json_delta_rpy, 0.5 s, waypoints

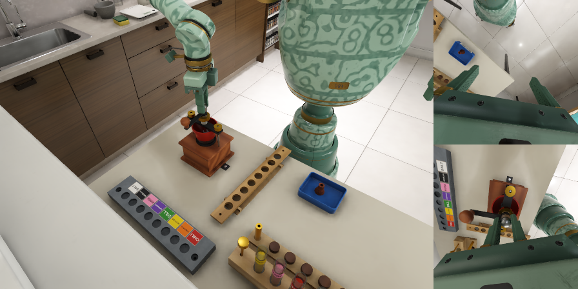R 311 -407 212, 0 1 -100, -99 14 0, 22. L 362 181 308, 0 1 -100, 0 100 1, 110. Base. Camera 917 -271 654, -71 -12 -70, -13 99 -4

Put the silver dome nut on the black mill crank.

{"right": {"position": {"x": 0.6, "y": 0.1, "z": -3.0}, "rotation": {"roll": -0.1, "pitch": 0.9, "yaw": -63.7}, "grip": 0.00}, "left": {"position": {"x": 0.7, "y": -0.4, "z": -0.3}, "rotation": {"roll": -0.3, "pitch": 0.0, "yaw": 0.0}}}
